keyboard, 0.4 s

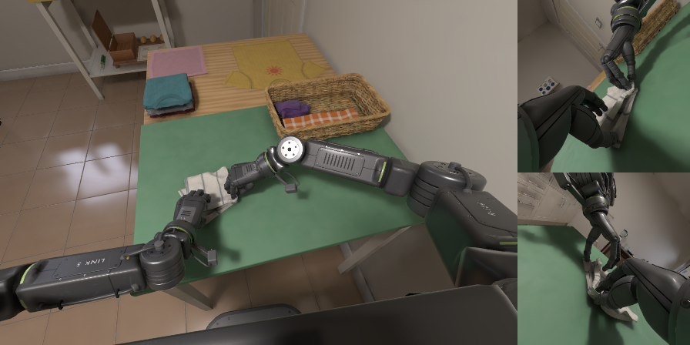R -64 551 312, -34 94 -7, -92 -35 -19, 0, tips 11 31 105, 18 43 106, 3 43 106, -10 38 102, -23 40 92. L -139 549 264, 4 91 41, -9 41 -91, 39, tips 13 -14 104, 18 -66 105, 3 -66 106, -11 -66 102, -23 -68 92. Base. Head -8 55. Camera 1373, 0 82 57, 100 0 0

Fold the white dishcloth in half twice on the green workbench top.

R> d1 w1 L> z11 thumb 0 3 -1
